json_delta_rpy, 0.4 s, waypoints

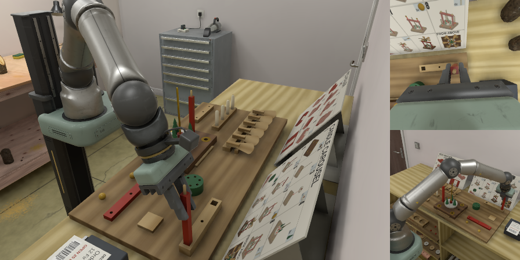R 684 -331 980, 41 2 -91, -1 -100 -3, 19. Base. Camera 903 -687 1381, -42 77 -48, 88 48 -1

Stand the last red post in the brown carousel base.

{"arm": {"position": {"x": 0.7, "y": -0.5, "z": 11.1}, "rotation": {"roll": 0.0, "pitch": -0.1, "yaw": 0.0}, "grip": 0.00}, "base": {"forward": 0.0, "left": 0.2, "turn_left": 0.0}}
